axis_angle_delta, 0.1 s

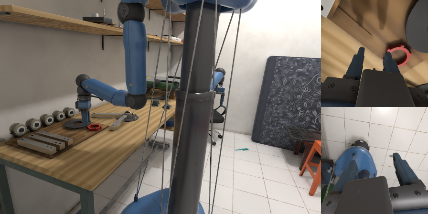R 199 -523 127, 0 0 -100, -57 -82 0, 76. L 319 373 87, 1 0 -100, 92 -39 1, 42. Base. Camera -716 576 483, 80 -53 -29, -54 -84 5

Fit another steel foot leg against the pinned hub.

right position: 0.0 0.0 0.0
left position: -2.4 5.4 -0.1; rotation: 0.02 0.04 -1.00 14.0
base: 0.0 0.0 0.0
